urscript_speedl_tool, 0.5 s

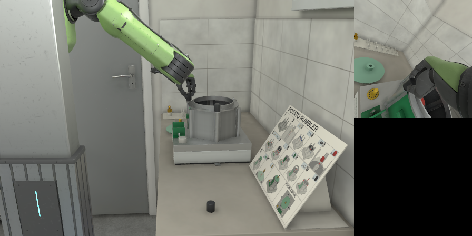R 46 342 1462, 24 96 12, 67 -25 70, 17, tips 16 33 123, 23 65 126, 5 64 127, -10 43 56. Base. Camera 1360, -1 30 95, 100 2 0

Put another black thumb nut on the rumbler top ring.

speedl(in_tool([0.004, -0.002, 0.000, 0.31, -0.05, 0.77]), a=5)
rq_move(255)
set_thumb([-0.014, -0.084, 0.059])
set_index([0.008, 0.061, 0.034])
set_middle([0.001, 0.052, 0.035])
set_ring([0.000, 0.000, 0.000])
set_base([0.000, 0.000, -0.002])
